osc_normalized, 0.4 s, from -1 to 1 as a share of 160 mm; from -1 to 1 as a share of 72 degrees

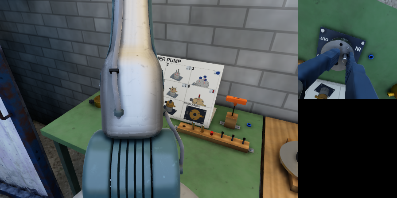R 448 212 92, 0 2 -100, 4 100 2, 20. Base. Camera -131 -104 601, 77 37 -52, 43 -90 -2

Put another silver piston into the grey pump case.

[0.022, -0.030, 0.314, -0.001, 0.001, 0.038, 0.55, 0.000, 0.000, 0.000]
